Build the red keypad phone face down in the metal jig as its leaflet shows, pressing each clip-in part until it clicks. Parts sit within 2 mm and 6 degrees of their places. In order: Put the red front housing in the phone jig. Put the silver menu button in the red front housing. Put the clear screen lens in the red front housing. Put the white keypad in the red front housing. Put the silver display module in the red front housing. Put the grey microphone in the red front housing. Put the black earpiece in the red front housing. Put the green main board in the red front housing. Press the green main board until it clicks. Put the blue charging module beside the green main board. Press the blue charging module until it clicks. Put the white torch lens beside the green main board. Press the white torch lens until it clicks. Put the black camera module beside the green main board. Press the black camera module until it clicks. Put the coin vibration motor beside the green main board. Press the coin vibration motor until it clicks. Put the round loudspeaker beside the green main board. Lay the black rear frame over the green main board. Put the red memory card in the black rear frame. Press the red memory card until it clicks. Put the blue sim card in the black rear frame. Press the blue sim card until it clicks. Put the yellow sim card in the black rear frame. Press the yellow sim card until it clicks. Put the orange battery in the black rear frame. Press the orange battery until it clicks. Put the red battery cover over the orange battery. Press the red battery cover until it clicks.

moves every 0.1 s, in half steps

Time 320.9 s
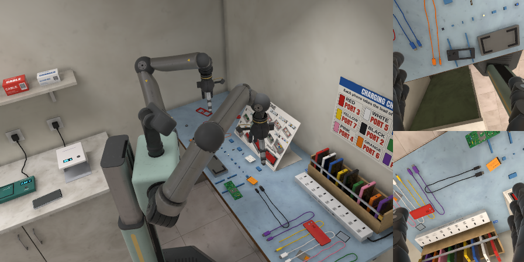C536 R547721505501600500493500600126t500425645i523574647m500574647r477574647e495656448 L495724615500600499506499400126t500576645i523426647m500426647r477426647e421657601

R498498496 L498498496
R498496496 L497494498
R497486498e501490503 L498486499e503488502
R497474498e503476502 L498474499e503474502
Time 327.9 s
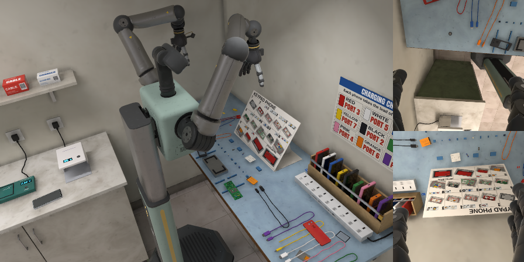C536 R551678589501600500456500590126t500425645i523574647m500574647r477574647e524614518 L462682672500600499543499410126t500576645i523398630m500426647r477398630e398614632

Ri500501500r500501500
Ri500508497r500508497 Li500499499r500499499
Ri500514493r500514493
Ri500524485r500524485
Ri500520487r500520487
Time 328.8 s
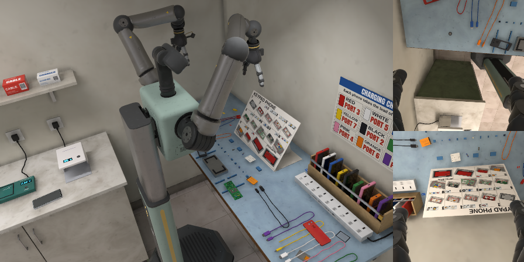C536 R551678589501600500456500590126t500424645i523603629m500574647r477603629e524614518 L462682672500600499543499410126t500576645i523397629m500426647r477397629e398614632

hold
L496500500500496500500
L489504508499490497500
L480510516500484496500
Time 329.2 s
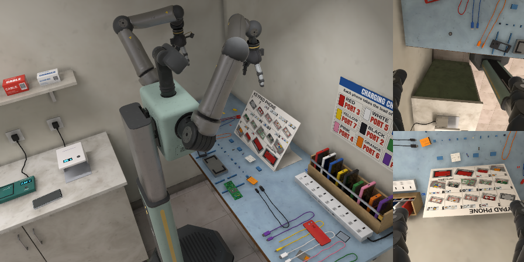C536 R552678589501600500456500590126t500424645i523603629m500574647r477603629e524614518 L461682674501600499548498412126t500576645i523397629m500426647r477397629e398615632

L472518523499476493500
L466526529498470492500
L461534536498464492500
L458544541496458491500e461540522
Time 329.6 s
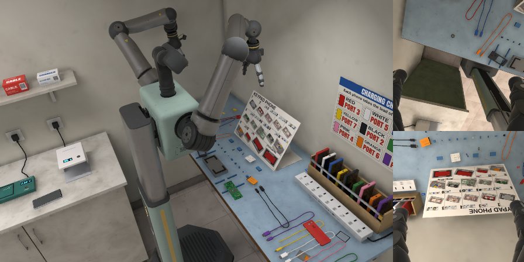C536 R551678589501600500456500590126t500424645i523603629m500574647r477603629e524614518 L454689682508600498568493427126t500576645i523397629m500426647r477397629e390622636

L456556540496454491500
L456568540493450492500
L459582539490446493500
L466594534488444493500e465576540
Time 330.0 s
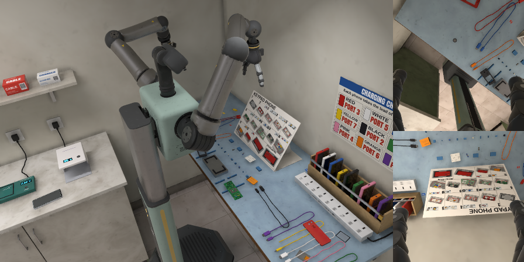C536 R551678589501600500456500590126t500424645i523603629m500574647r477603629e525614518 L446703690515599496588485454126t500576645i523397629m500426647r477397629e380634642

L474606527486444497500e469586545
L486612522485446499500e481586544
L498618512484446500500e489590546
L510620503484450505500e498588546
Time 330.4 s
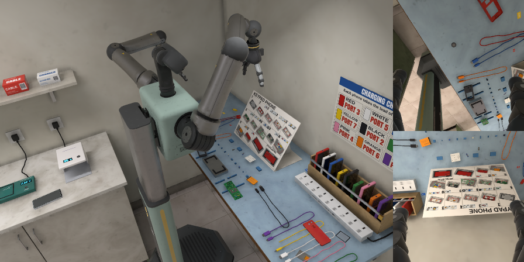C536 R551678590501600500456500590126t500424645i523603629m500574647r477603629e525614518 L443732696520597489598480502126t500576645i523397629m500426647r477397629e374654652

L520616497487454507500e509586546
L532616492488454510500e520584547
L539604487490460510500e528574545
L543598482493464512500e538566543
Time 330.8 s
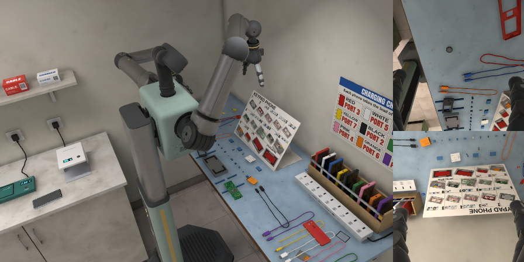C536 R551678589501600500456500590126t500424645i523603629m500574647r477603629e525614518 L449754695517597486594488532126t500576645i523397629m500426647r477397629e378672662

L548588483497466514500e544556541
L548576483499468515500e551550541
L547566484502472513500e554544535
L542554489505476512500e550530529
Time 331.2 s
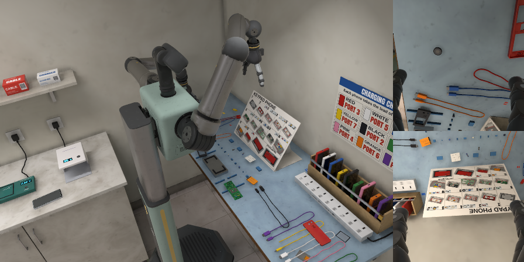C536 R552678589501600500456500590126t500424645i523603629m500574647r477603629e525614518 L461774692509599488583499556126t500576645i523397629m500426647r477397629e389683670

L537544490508478511500e551520527
L532534492508482511500e547516523
L529524497510484507500
L523520499510486507500
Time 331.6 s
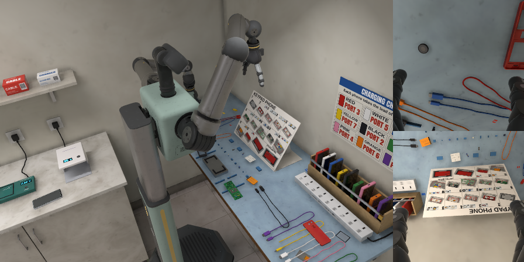C536 R551678589501600500456500590126t500424645i523603629m500574647r477603629e524614518 L467781691503600494575501566126t500576645i523397629m500426647r477397629e398687675

L519514499509490505500
L513508500507492504500
L507504499505494503500
L504500497
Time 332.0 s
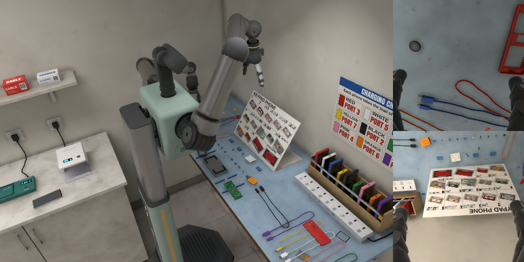C536 R551678589501600500456500590126t500424645i523603629m500574647r477603629e524614518 L471784692500600499570500571126t500576645i523397629m500426647r477397629e403688677

hold
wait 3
L499496497
L497496496
L497496496
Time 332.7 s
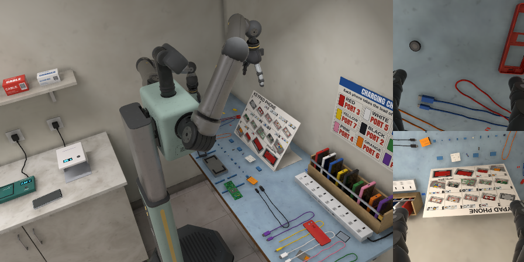C536 R551678589501600500456500590126t500424645i523603629m500574647r477603629e524614518 L471784692500600499570500571126t500576645i523397629m500426647r477397629e403688677

hold
hold
R506516476e511498476 L508502518t500498500m500503500
R517536452e522494446 L518508539t500494500m500506500
R529552429e532496427 L529514561502500501500t500491500m500509500
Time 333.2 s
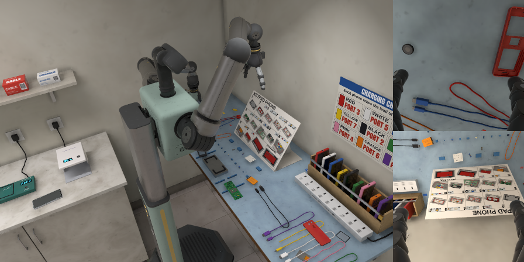C536 R553682585501600500457501590126t500424645i523603629m500574647r477603629e527613511 L472785696500600499570500571126t500573645i523397629m500429647r477397629e406689678

R534562416e543508419 L536520576t500489500m500510500
R534570411e552520419 L539526584t500490500m500510500
R533572413e550528423 L535530582t500492500m500511500
R531570412e544530426 L525530563503500499500t500494500m500511500
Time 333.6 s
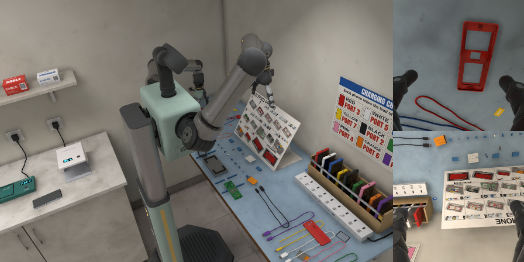C536 R561697567501600500457500590126t500424645i523603629m500574647r477603629e537617492 L481791714500600499570501571103t500562646i523397629m500441647r477397629e421693681

R533572409e539532428 L514528542t500494500m500511500
R532568411 L507514517t500494499m500511499
R533572409 Lt500493499m500511495
R534572411 Lt500492499m500512490
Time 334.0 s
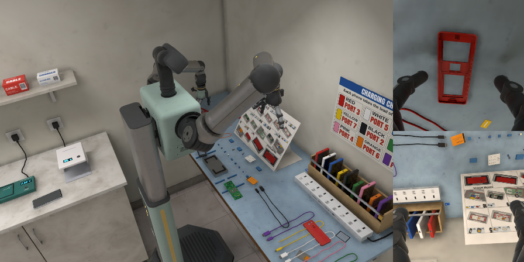C536 R569714547501600500457500590126t500424645i523603629m500574647r477603629e545625475 L483795720500600500570500571082t500555645i523397629m500455646r477397629e427695681

R534570411500500500500 Lt500492500m500506494
R534572411e528558435 Lt500491498m500505493
R536572412 Lt500491494m500503494
R536574412 Lt500490492m500503495
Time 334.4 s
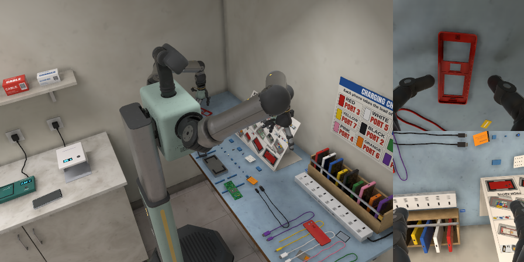C536 R577730528500600500457500590126t500424645i523603629m500574647r477603629e550637460 L483795720500600500570500571063t500546644i523397629m500465636r477397629e427695681

R534572411e516568436 Lt500493492
R534572411e511568438 Lt500495493
R535572414e502560445 Lt500497495
R535572414500500500500e502576442 Lt500498496
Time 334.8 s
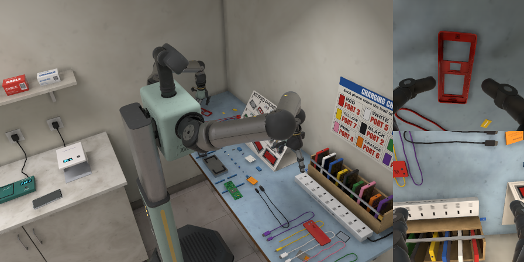C536 R585747509500600500456500590126t500424645i523603629m500574647r477603629e552651446 L483795720500600500570500571053t500537634i523397629m500466634r477397629e427695681

R535572414 L498498499t500499503i500501501m500505499r500501501
R535572414e493570453 Lt500502502i500500501m500500499r500500501
R534570416501500498500e489564458 Lt500500501m500501500
R532574415e488562464 Lt500499497m500498500
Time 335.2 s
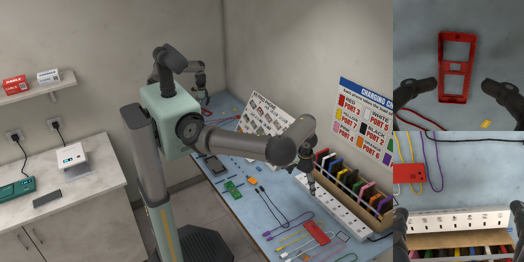C536 R593763490499600500456499590126t500424645i523603629m500574647r477603629e550667435 L483795720500600500570500571052t500537635i523397629m500467633r477397629e427695681

R535576414e487560468 Lt500499497
R534574416e491552479 Li500498498r500498498
R531572421e492544485 Li500498498r500498498
R526562435e495540488
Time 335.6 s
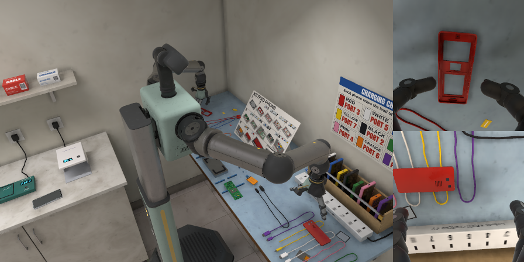C536 R600780472499600500456499590126t500424645i523603629m500574647r477603629e547679429 L483795720500600500570500571052t500536632i523399631m500466633r477399631e427696681

R517546455e501526498
R509526475e504512505
Li500497497r500497497
hold
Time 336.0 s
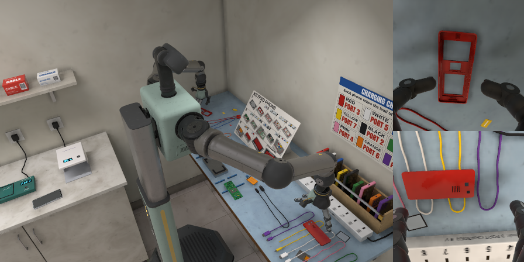C536 R603787465499600500456500590126t500424645i523603629m500574647r477603629e547683429 L483795720500600500570500571052t500536632i523399631m500466633r477399631e427695681

hold
hold
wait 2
R496498500
hold
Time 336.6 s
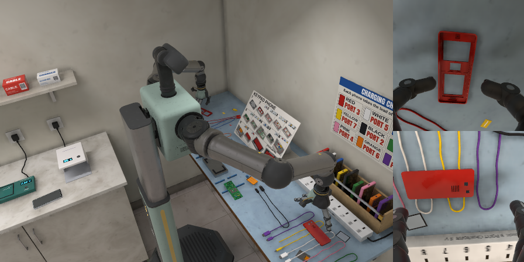C536 R603786466500600500456500590126t500424645i523603629m500574647r477603629e547683428 L483795720500600500570500571052t500536632i523399631m500466633r477399631e427695681

hold
hold
L495514497
L491530495500502500500
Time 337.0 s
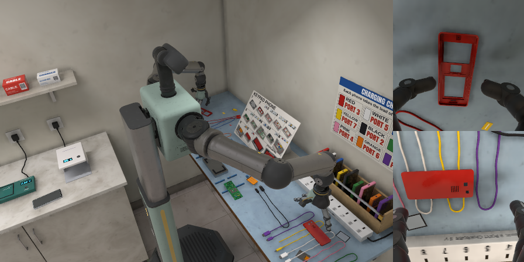C536 R602786466500600500456500590126t500424645i523603629m500574647r477603629e547683428 L483797720500600500570500571052t500536632i523399631m500466633r477399631e427696681

R498498499 L491532495
L495526497
L496520498
L496516498
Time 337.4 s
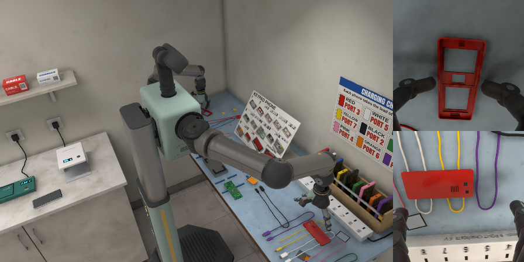C536 R602786466500600500456500590126t500424645i523603629m500574647r477603629e547683428 L482803719500600500571500570052t500536632i523399631m500466633r477399631e428698681

L498508499
hold
L498498499
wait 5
L498500499
hold
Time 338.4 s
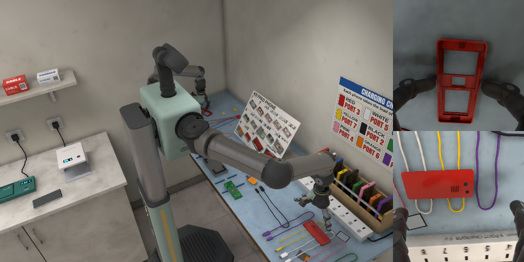C536 R602786466500600500456500590126t500424645i523603629m500574647r477603629e547683428 L482804719500600500571500570052t500536632i523399631m500466633r477399631e428699681

L498498499
hold
Lt500498498i500498498m500502498r500498498
Lt500495497m500505497
Lm500505498
Lm500504499
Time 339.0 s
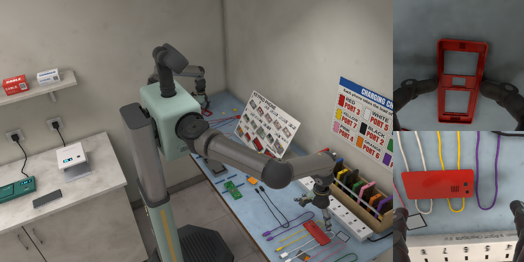C536 R602786466500600500456500590126t500424645i523603629m500574647r477603629e547683428 L482804719500600500571500570046t500533629i523400632m500470631r477400632e428699681

Lt500500501m500501500
Li500498498m500503499r500498498
Lt500499501i500501500m500506498r500501500
Li500503502r500503502
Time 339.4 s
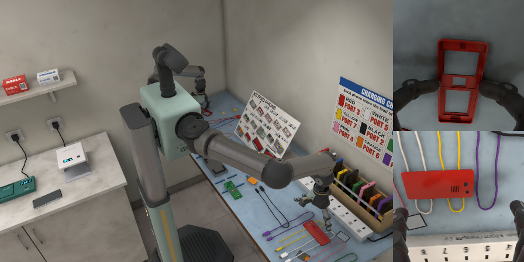C536 R602786466500600500456500590126t500424645i523603629m500574647r477603629e547683428 L482804719500600500571500570044t500533630i523401633m500471630r477401633e428698681

Lt500497499i500503502r500503502
Li500501501r500501501
Li500499499r500499499
L498494499i500499499m500506499r500499499
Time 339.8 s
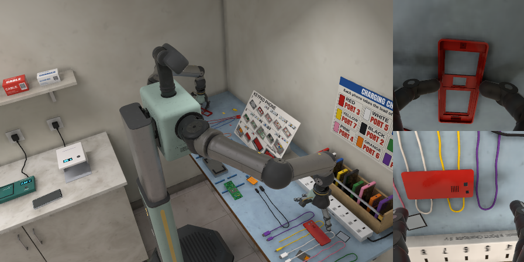C536 R602786466500600500456500590126t500424645i523603629m500574647r477603629e547683428 L482804719500600500571500570044t500533630i523407637m500471630r477406637e428698681

L498486499t500496498i500501501m500507498r500501501
L498476499t500495498i500505503r500505503
L498470499i500506504r500507504
L498480499
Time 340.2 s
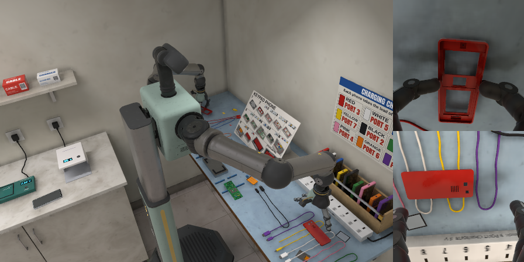C536 R602786466500600500456500590126t500424645i523603629m500574647r477603629e547683428 L482800720500600500571500570044t500533630i523410639m500471631r477411639e427697681

Li500506503r500506504
L499498497i500505503r500507504
hold
Li500505502r500503501
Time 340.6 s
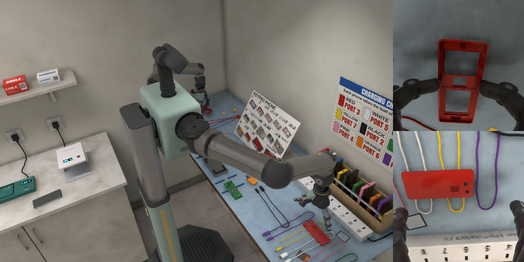C536 R603786466500600500456500590126t500424645i523603629m500574647r477603629e547683428 L482799719500600500571500570044t500533630i523416642m500471631r477418644e427697681

Li500503501r500502501
L498498495500504500500r500502501
L503492470500520500500i500503501r500503501
L505486439500540500500
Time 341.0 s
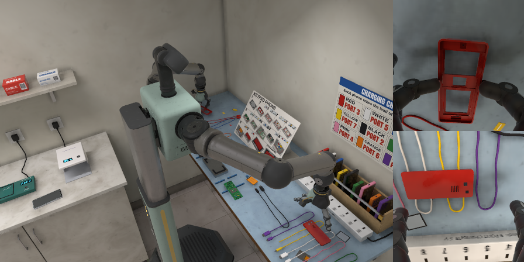C536 R603786466500600500456500590126t500424645i523603629m500574647r477603629e547683428 L483798715500600500578500562044t500533630i523420644m500471631r477421645e425696681

L510484410500560500500
L513488391500572500500
L515490379499580502500
L512490380497580501500
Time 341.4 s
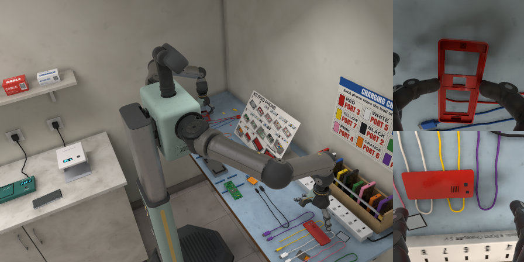C536 R602786466500600500456500590126t500424645i523603629m500574647r477603629e547683428 L485795691500600501599500511044t500533630i523422645m500471631r477422645e419694680

L513492378497582501500
L514494380497580501500
L514494380497580501500
L514494380499580502500e543508505
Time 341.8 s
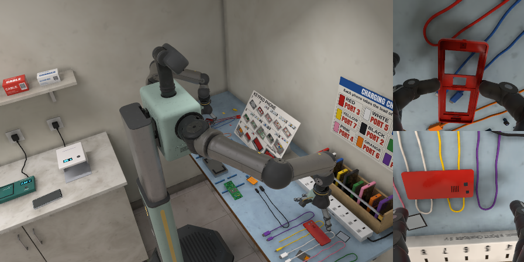C536 R602786466500600500456500590126t500424645i523603629m500574647r477603629e547683428 L488794665500600500587500451044t500533630i523422645m500471631r477422645e421695681

L514494380500580500500e554508504
L515494379498582499500e563514502
L513496382497580501500e580508500
L514496380499580502500e606490498
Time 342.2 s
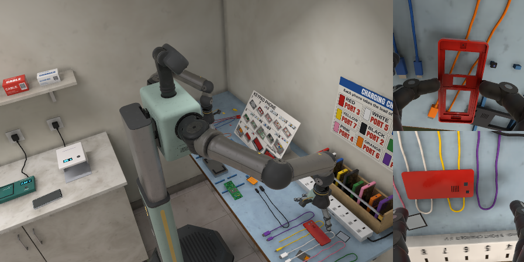C536 R602786466500600500456500590126t500424645i523603629m500574647r477603629e547683428 L492793638500600500541500409044t500533630i523422645m500471631r477422645e436697681

L513496382499580502500e625480487
L513498382499580502500e639474474
L512498384500580500500e640484459
L513498382498580499500e641488440
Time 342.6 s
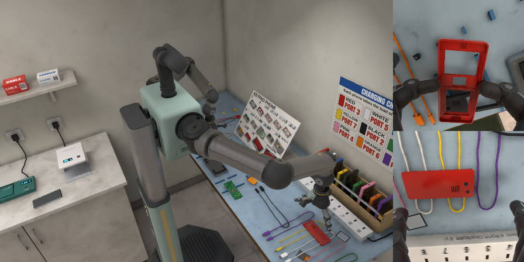C536 R603787466500600500456500590126t500424645i523603629m500574647r477603629e547683428 L495793612500600501480501402044t500533630i523422645m500471631r477422645e465693675

L513502382499580502500e644492423
L514502380499582502500e636502403
L515504379500582500500e626502393
R497498501 L512510384498578499500e610490384
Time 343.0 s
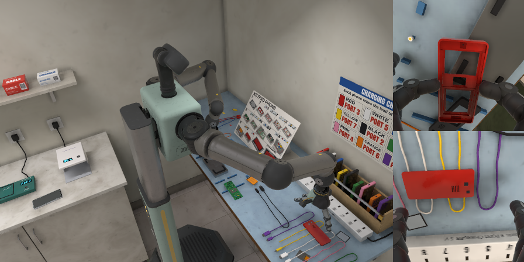C536 R603787466500600500456500590126t500424645i523603629m500574647r477603629e547683428 L498794585500600501426500432044t500533630i523422645m500471631r477422645e496692655

L510516405498564499500e578500401
L505518435500546500500e547512430
L500512466499526502500
hold
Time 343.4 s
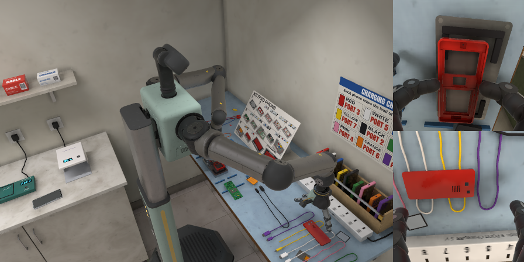C536 R603786465500600500456500590126t500424645i523603629m500574647r477603629e547683428 L499797572499600501410500457044t500533630i523422645m500471631r477422645e508693638

L497500501498500499500
hold
hold
L493498496
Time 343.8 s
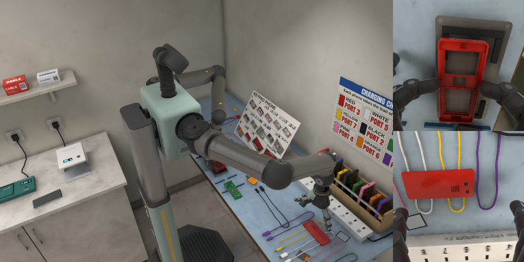C536 R603786466500600500456500590126t500424645i523603629m500574647r477603629e547683428 L499797573500600500410500457044t500533630i523422645m500471631r477422645e508693638

L488500493
L487502495
L490504497
L494502499
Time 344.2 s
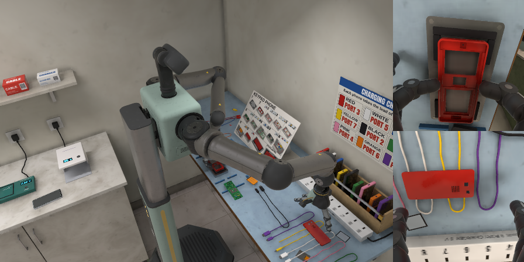C536 R603786466500600500456500590126t500424645i523603629m500574647r477603629e547683428 L497798571500600500410500456044t500533630i523422645m500471631r477422645e509694636

hold
L497500501500502500500
hold
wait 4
L496500503
